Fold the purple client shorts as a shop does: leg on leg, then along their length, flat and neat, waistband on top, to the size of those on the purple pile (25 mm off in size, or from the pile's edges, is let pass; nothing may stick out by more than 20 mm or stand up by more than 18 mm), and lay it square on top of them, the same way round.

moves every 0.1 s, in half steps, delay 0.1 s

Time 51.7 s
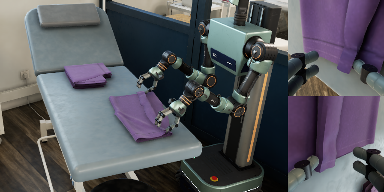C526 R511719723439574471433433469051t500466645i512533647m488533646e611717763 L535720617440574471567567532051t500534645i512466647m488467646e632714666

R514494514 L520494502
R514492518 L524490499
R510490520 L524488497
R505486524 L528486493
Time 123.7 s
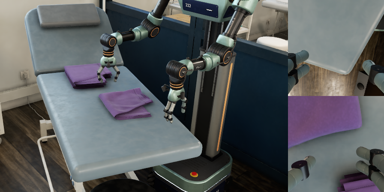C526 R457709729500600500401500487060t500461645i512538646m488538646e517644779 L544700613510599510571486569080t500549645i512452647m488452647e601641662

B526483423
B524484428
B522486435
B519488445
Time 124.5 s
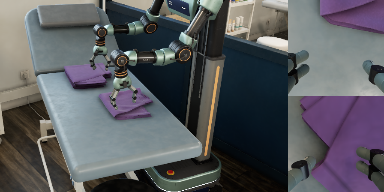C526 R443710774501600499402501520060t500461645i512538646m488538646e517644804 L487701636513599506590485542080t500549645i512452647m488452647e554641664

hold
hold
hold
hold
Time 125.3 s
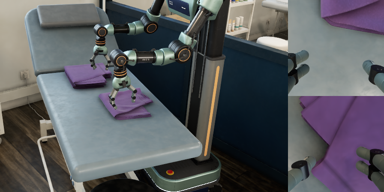C526 R443710774500600500402500520060t500461645i512538646m488538646e517644804 L487700636513599506590486542080t500549645i512452647m488452647e553641664

R510502436494482496500 L492510518506500504500t500489500i500512500m500511500
R512502416492476496500t500505500i500495500m500495500 L487516524508500506500t500489500i500512500m500511500
R512502416492476496500t500505500i500495500m500495500 L487516522508500504500t500491500i500512500m500512500
R512502418492478496500t500501500i500499500m500499500 L489514522508500504500t500493500i500506500m500507500
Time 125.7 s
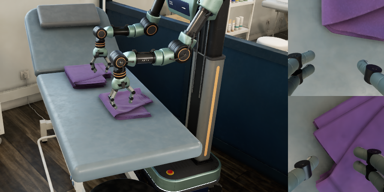C526 R445710762503600496400503508050t500466646i512533647m488533646e516646796 L485703640510599510590487541060t500539645i512463647m488461647e553641665

R512502420492478496500t500508498i500494499m500494499 L489512524508500506500t500492499i500507499m500507499
R514502422492478496500t500502500i500497500m500498500 L489514524506500506500t500498500i500503500m500503500
R512502420492478496500t500507499i500495499m500495499 L489514524506500506500t500498500i500502500m500502500
R512504420492476496500t500499501i500500501m500501501 L487512524508500506500t500487497i500510498m500511498
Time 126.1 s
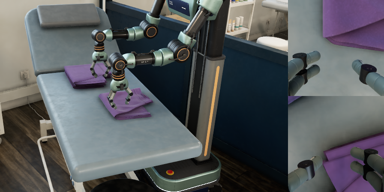C526 R447711745507599491401507492041t500471645i512529646m488529646e516647783 L482706645507599515591487540047t500533645i512469646m488468647e552641666

R510502420490476496500m500500501 L489514524508498504500t500497500i500502500m500503500
R512502420490478496500 L487514522508498504500t500493499i500506499m500506499
R512502420492478496500 L489514522508500506500t500504502i500497501m500497501
R512502420492478496500 L487512522506500506500
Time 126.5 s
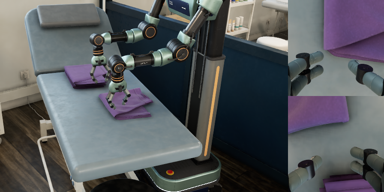C526 R449712728513598487404509475042t500471646i512529647m488529647e514645771 L479709649504598520591488541035t500526644i512474646m488474646e551640667

R512502418492478496500 L489514524506500506500t500504501
R512502422492478496500 L487512524508500506500
R510502426492478496500 L489512522508500504500
R507500452494486498500 L494506514
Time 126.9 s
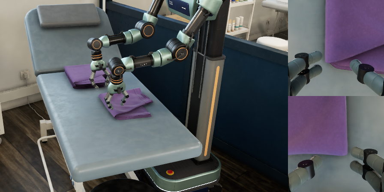C526 R451713712518597484409510459042t500470646i512529647m488529647e510641760 L477712654500597525591490540041t500530646i512472647m488471647e550640667

L500502506
hold
hold
R502498502 L502498502
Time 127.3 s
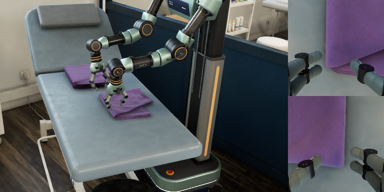C526 R452713708520597483411510456042t500470646i512529647m488529647e508639756 L476713655499596526591490540041t500530646i512472647m488471647e549640667

hold
R500500500
R500500502
hold
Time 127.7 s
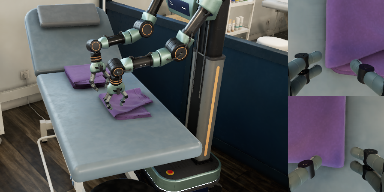C526 R451713707520597483411510456042t500470646i512529647m488529647e508639756 L476713655499596526591490540041t500530646i512472647m488471647e549640667

hold
hold
R504512502498500502500 L502510504500500502500
R506524502 L500524506500500504500
R508532502496500502500 L500532508500500504500
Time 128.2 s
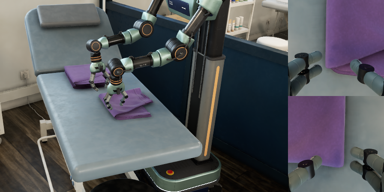C526 R451714708519597483411510456042t500470646i512529647m488529647e508639756 L476714655499596526591490540041t500530646i512472647m488471647e549640667

R504530500 L498532506500498504500
R506532502496502502500 L500530506500498504500
R504530502 L500530506500500504500
R506518502 L500518504
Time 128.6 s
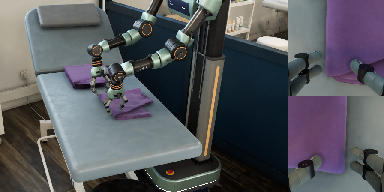C526 R452721708518596480411508456042t500470646i512529647m488529647e507639757 L475721657496596527591492541041t500530646i512472647m488471647e549639667

R502504500 L500506502500500502500
L502498500
hold
hold
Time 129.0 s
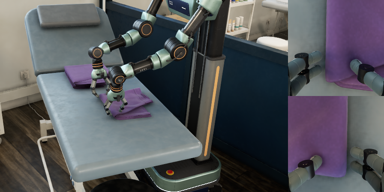C526 R453724708518596480410507456042t500470646i512529647m488529647e507639757 L475724657495596527591493540041t500530646i512472647m488471647e548639667

hold
R502496500
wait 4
R502500502 L502500502
R502502502500500502500 L502502502
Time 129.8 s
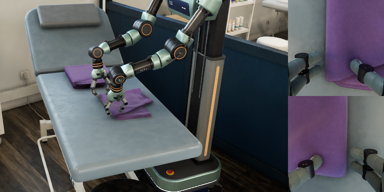C526 R453724708518596480410507456042t500470646i512529647m488529647e507639757 L475724657495596527591493540041t500530646i512472647m488471647e548639667

R502504502 L502504502
R502506500 L500506500
R502506500 L500506500
R500506500 L502506500
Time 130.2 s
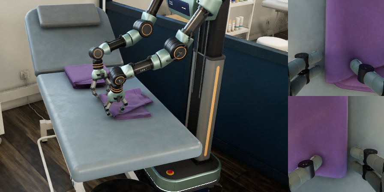C526 R453725708517596480410507456042t500470646i512529647m488529647e507639757 L475725657495596527591493540041t500530646i512472647m488471647e548639667

R500506502 L504506500
R502506502 L502506500
R502506502 L502506502
R502506500 L502506502
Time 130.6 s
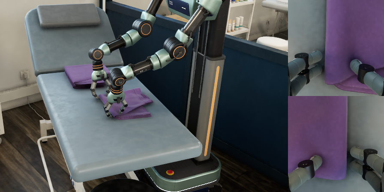C526 R453726708517596480410507456042t500470646i512529647m488529647e506639757 L475726657495596527591493540041t500530645i512472647m488471647e547638666

R502498502t500499500m500501500 L502498500
hold
L502498500
hold
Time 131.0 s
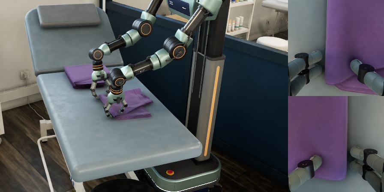C526 R452726708517596480410506456042t500470646i512529647m488529647e506639757 L475727657495596527591493540042t500530645i512472647m488471647e547638666

L504498502
hold
hold
R502500500 L502500502
